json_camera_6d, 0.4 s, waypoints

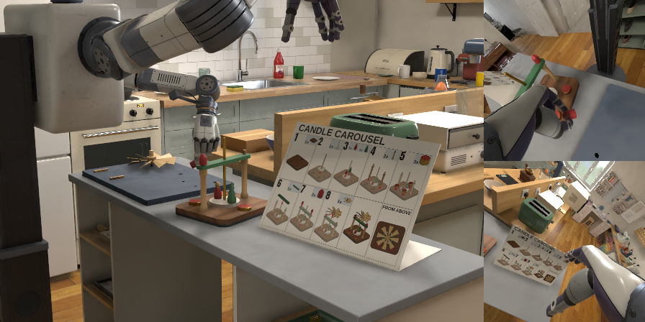R 137 -263 1372, 0 97 23, 80 -14 59, 96, tips 15 -12 123, 21 106 124, 4 106 125, -13 107 122, -28 104 102. L -132 -1 1941, -13 93 35, -10 -36 93, 6, tips 16 -33 124, 15 -63 125, 7 -45 62, -10 -42 56, -22 -41 51. Base. Camera 563, 0 -97 -23
{"right": {"position": [0.137, -0.263, 1.372], "rotation": [-0.604, -0.183, 0.775, 0.797, -0.139, 0.588], "gripper": 0.096, "thumb": [0.015, -0.012, 0.123], "index": [0.021, 0.106, 0.124], "middle": [0.004, 0.106, 0.125], "ring": [-0.013, 0.107, 0.122], "little": [-0.028, 0.104, 0.102]}, "left": {"position": [-0.132, -0.001, 1.941], "rotation": [-0.986, -0.091, -0.140, -0.099, -0.361, 0.927], "gripper": 0.006, "thumb": [0.016, -0.033, 0.124], "index": [0.015, -0.063, 0.125], "middle": [0.007, -0.045, 0.062], "ring": [-0.010, -0.042, 0.056], "little": [-0.022, -0.041, 0.051]}, "base": [0.000, 0.000, 0.000]}

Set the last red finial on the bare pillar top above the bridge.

{"right": {"position": [0.137, -0.263, 1.371], "rotation": [-0.604, -0.182, 0.776, 0.797, -0.139, 0.588], "gripper": 0.096, "thumb": [0.015, -0.012, 0.123], "index": [0.021, 0.106, 0.124], "middle": [0.004, 0.106, 0.125], "ring": [-0.013, 0.107, 0.122], "little": [-0.028, 0.104, 0.102]}, "left": {"position": [-0.071, -0.040, 1.906], "rotation": [-0.918, 0.395, -0.015, -0.146, -0.304, 0.941], "gripper": 0.000, "thumb": [0.016, -0.044, 0.121], "index": [0.017, -0.050, 0.121], "middle": [0.007, -0.045, 0.062], "ring": [-0.010, -0.042, 0.057], "little": [-0.021, -0.040, 0.052]}, "base": [0.000, 0.000, 0.000]}
